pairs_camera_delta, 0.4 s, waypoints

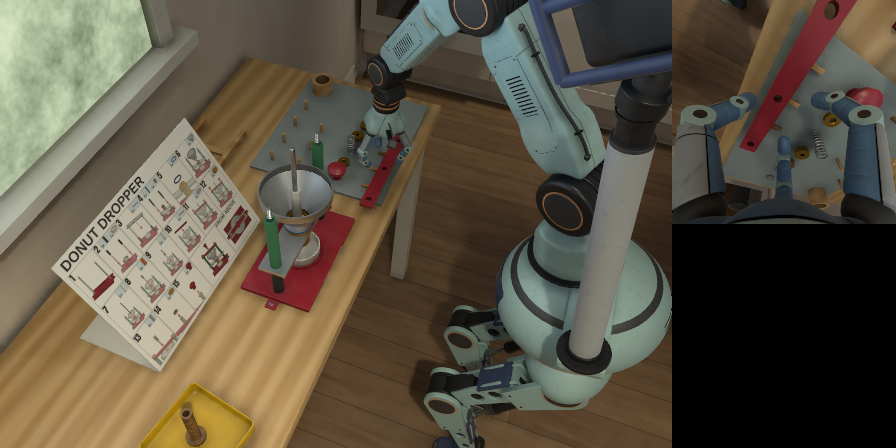R 110 -167 1522, -1 64 77, -92 -30 24, 70, tips 0 -43 147, 37 21 146, -37 22 147. Base. Camera 1120, 0 -64 -77

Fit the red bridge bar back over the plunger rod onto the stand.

position x=+2 y=+28 z=+31 rotation rx=+0.0 ry=-0.1 rz=-0.1 grip=+1 thumb thumb_x=+0 thumb_y=+1 thumb_z=+0 index index_x=-1 index_y=+0 index_z=+0 middle middle_x=+1 middle_y=+0 middle_z=+0
